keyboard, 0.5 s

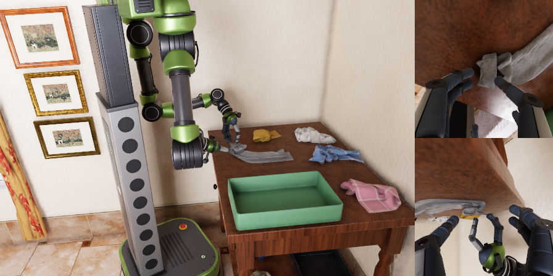R 24 718 1353, 40 56 72, -87 0 49, 89, tips 0 -54 146, 12 52 147, -12 53 147. L 94 723 1462, 12 98 -15, 62 -19 -76, 36, tips 0 27 146, 12 -26 147, -12 -26 147. Base. Camera 1542, -2 43 90, 100 5 0

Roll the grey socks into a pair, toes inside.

L> f1 w1 k1
